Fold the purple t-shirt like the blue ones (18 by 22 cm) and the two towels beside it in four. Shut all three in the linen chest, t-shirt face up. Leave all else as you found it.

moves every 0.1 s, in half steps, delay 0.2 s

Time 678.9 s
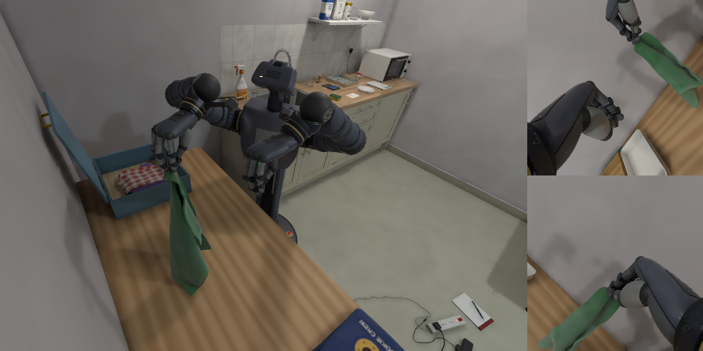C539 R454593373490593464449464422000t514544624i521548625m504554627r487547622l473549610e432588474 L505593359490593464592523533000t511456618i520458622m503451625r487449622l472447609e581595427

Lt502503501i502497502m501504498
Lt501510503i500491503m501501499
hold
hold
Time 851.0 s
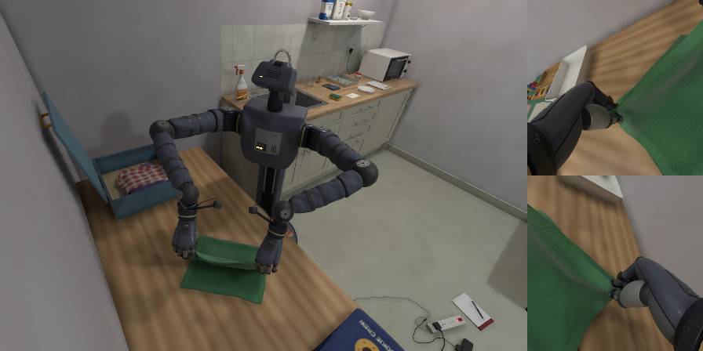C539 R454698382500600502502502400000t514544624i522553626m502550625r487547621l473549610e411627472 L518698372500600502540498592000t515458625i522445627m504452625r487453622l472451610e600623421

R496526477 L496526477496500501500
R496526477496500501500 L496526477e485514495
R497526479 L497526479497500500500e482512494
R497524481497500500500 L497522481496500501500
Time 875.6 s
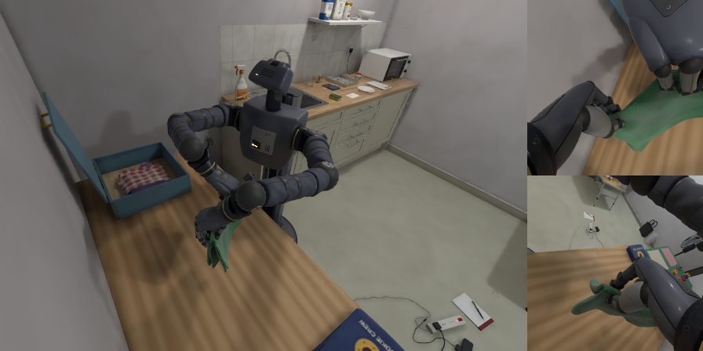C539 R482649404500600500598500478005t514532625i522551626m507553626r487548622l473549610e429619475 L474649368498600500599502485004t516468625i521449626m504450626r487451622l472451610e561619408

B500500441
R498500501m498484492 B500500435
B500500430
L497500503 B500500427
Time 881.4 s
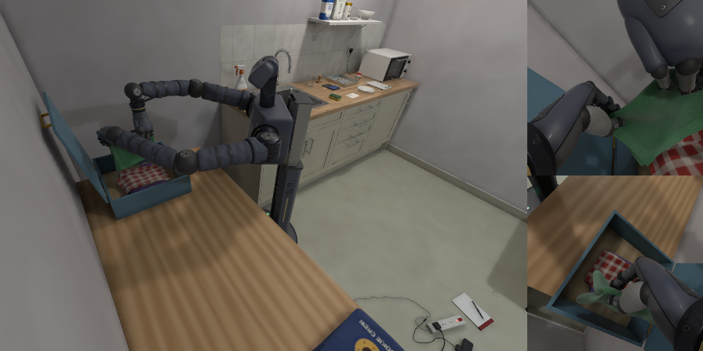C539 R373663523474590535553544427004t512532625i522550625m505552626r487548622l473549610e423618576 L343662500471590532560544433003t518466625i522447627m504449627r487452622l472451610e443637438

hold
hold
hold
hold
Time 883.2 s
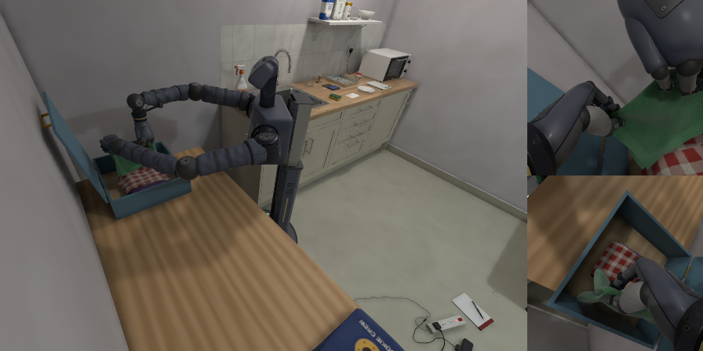C539 R369676527471587540551549429004t512532625i522550625m505552626r487548622l473549610e421624579 L340676504467587536558549435003t518466625i522447627m504449627r487452622l472451610e442647443

R520516475 L520518475
R525510471 L523508469
R525506471 L525504471
R522502473 L523504475
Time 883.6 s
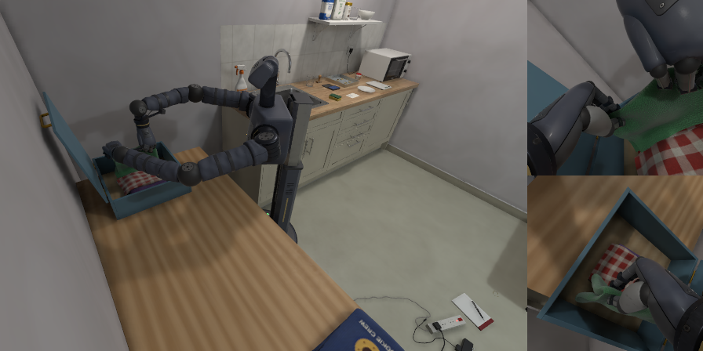C539 R373681522470586540551550430004t512532625i522550625m505552626r487548622l473549610e421626578 L343681499466587537558550436003t518466625i522447627m504449627r487452622l472451610e445651438

R517502477 L519502479
R514500483 L512500484
R509500489 L508500488
R503498495500500500500 L506500495
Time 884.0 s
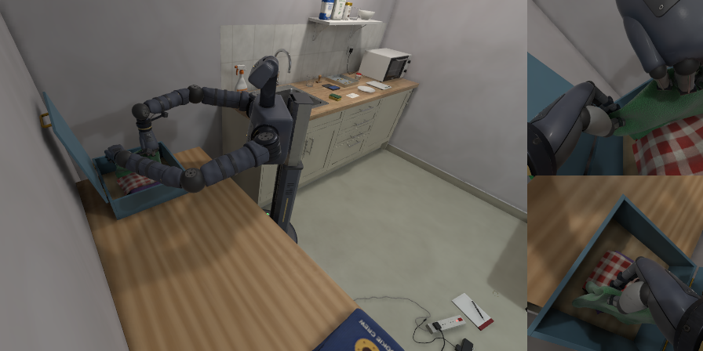C539 R377682516470586540551550430004t512532625i522550625m505552626r487548622l473549610e421626576 L348682493466587537558550436003t518466625i522447627m504449627r487452622l472451610e450652430

hold
hold
hold
hold
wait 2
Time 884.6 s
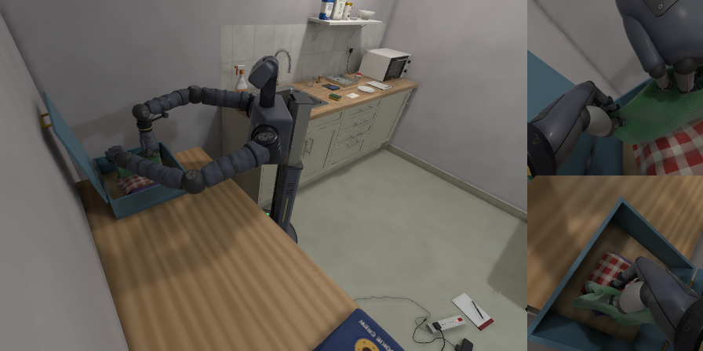C539 R378682516470587540551550430004t512532625i522550625m505552626r487548622l473549610e422626575 L348682493466587537558550436003t518466625i522447627m504449627r487452622l472451610e450652429

R505504496500500500500 L503502495
R509510489499500498500 L509508489499500498500
R514514483497500497500 L514516483497500497500
R517518480497500497500 L517520480497500497500e511498482
R519522479496500498500 L517520477497500497500
R517522477496500498500 L517520477497500497500
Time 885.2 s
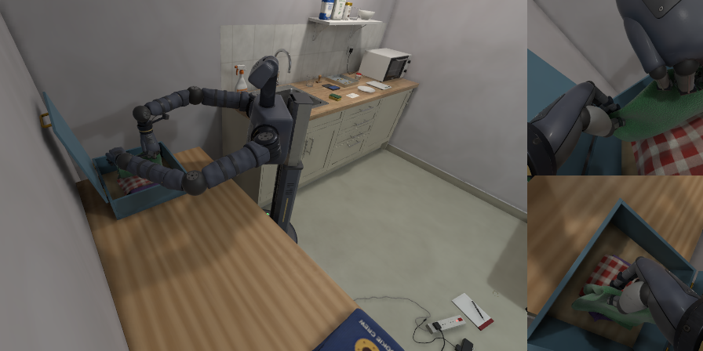C539 R380684513472588539551548429004t512532625i522550625m505552626r487548622l473549610e421628574 L350684490467588536558548435003t518466625i522447627m504449627r487452622l472451610e452653427

R517522480495500497500 L517524480495500494500
R516524481493500495500 L516522481492500494500
R516524481492500494500 L514522480492500494500
R514522483492500494500 L516524481493500492500
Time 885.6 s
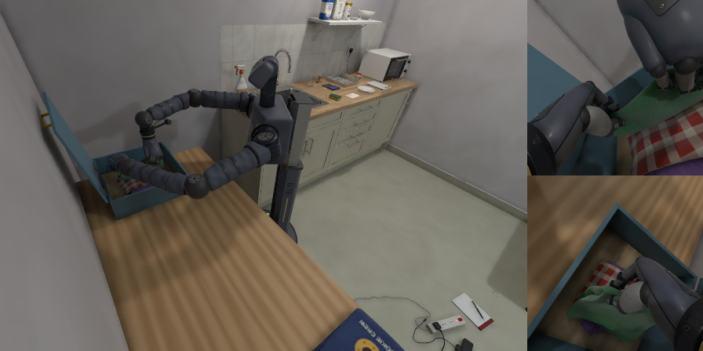C539 R384689508474589536553545428004t512532625i522550625m505552626r487548622l473549610e421631573 L354689485470590533560545434003t518466625i522447627m504449627r487452622l472451610e454653424

R512522484492500494500 L512522484493500492500
R511520485493500495500 L511518485493500495500
R509514489495500497500 L508514491495500497500
R508510493496500498500e500502503 L505510493497500497500
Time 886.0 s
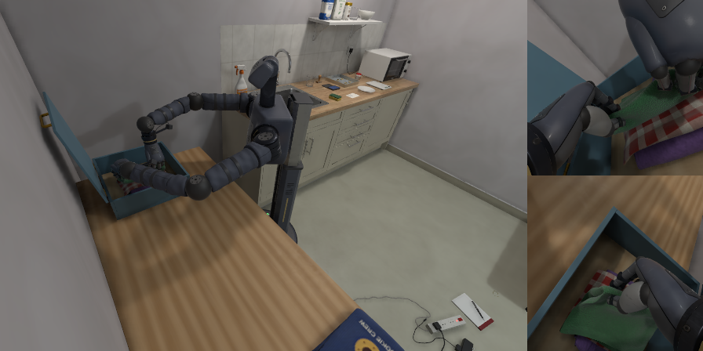C539 R387694504478593531555538425004t512532625i522550626m505553626r487548622l473549610e421635573 L357694481475593528562538431003t518466625i522447626m504449627r487452622l472451610e456652422

L503504497497500497500
hold
hold
L500500500
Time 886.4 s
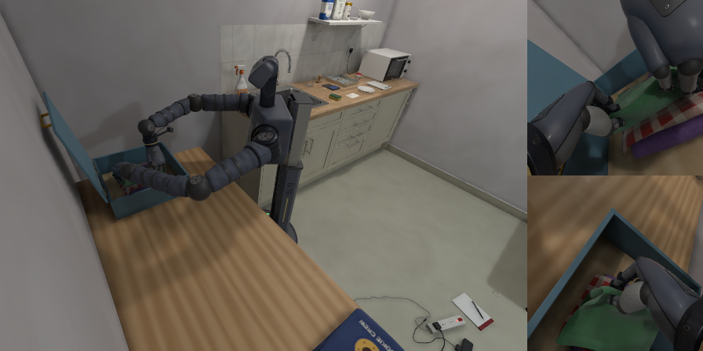C539 R388697502480594528555535424004t512532625i522550626m505553627r487548622l473549610e421637573 L359697479477594525563534430003t518466625i522447626m504449627r487452622l472451610e456652421

R500500500t509547475i496475487 Lt503454475i496529485l500499500
R502502499t507537484i498485493m499491495r500504500l499505500 L502502499t501465484i497519491m501508494r500496500l499495500
R503502497t504512496i499503499m499505498r500514500l498512501 L503502497t498489496i499500498m500492499r499487500l499485501
R503502497t504494499i500516500m499513499r500517501l499522501 L502502496t497508499i499486500m500483498r500482501l500477501
R503502497t505491500i503518501m500514499r501513499l500516500 L503502497t496511499i498487498m500484498r501487499l501483500
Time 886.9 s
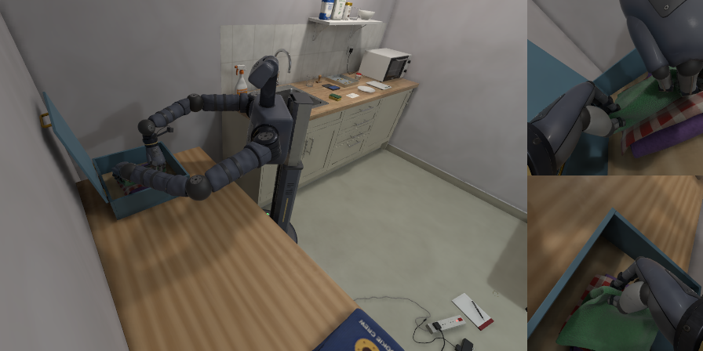C539 R388697502480594528555534424005t510532625i519551626m504554627r487550622l472551609e421637573 L359697479477594525563534430004t518466625i522446627m504448627r487450622l472449610e456652421

R503502497t505489500i502516499m500513499r501510499 L503502497t497512500i499486498m500487499r501491499l501492499
R502502496t502494500i501508499m500506500l501503499 L503502497i500493499m500495500r501495499l501498499
R502502496t500499500i500501499m500501500l501502499 L503502497t500501500i500498500m500500501r500496500
R503502497i499498500 Lm500502500
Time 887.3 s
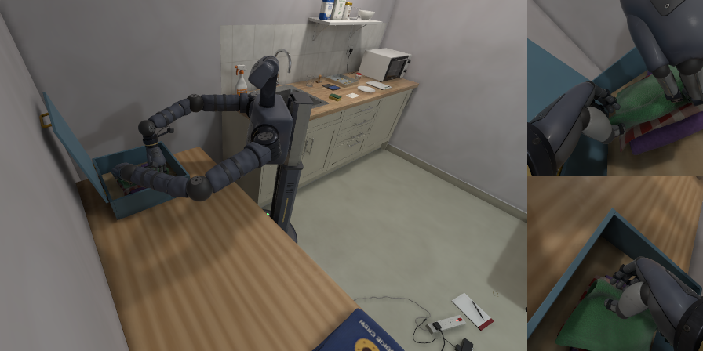C539 R389698502480594528555535424031t516524624i521570626m504570625r488567621l472570610e421637572 L359698478477594525563534430031t515476624i521431625m504430625r487433621l472430610e457652420

R503502497 L503500497
R503502497 L503502497t500499500
R503502497i500499500 L503502497
R503502497 L502502496
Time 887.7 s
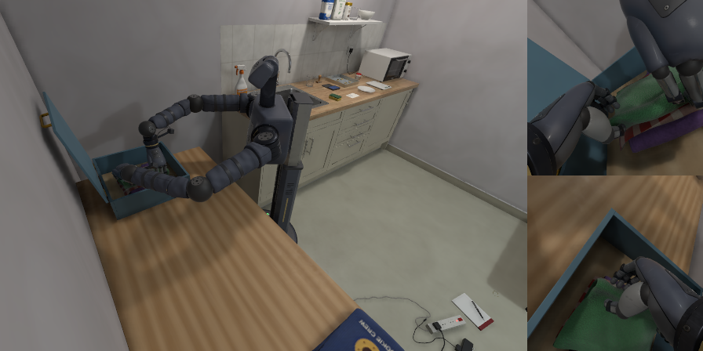C539 R389698501480594528555535424030t515524624i521569625m504569625r488570621l473571609e421637572 L360698478477594525563534430030t515476624i521431625m504431625r487431622l472429610e458653420

R505502493499500498500 L505500493
R511500488 L511500488
R516496481499500498500 L516496481
R517492477 L517492477499500498500e513484481
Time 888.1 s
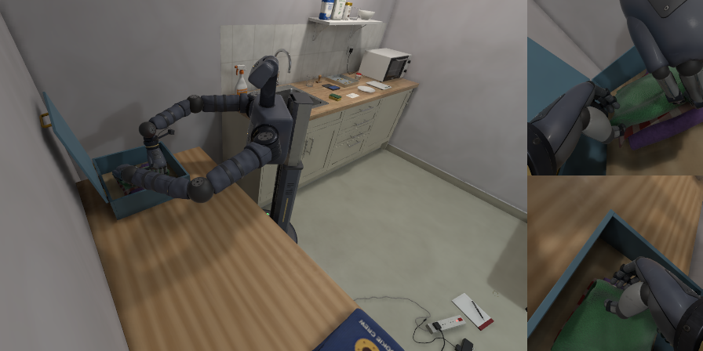C539 R390699500480594527555534424030t515524624i521569625m504569625r488570621l473571609e422638571 L361698477477594525563534430030t515476624i521431625m504431625r487431622l472429610e458653419

R516484481499500498500 L517484480e513480481
R512474487 L512474487
R508470491 L508470491
R505468493 L505468493
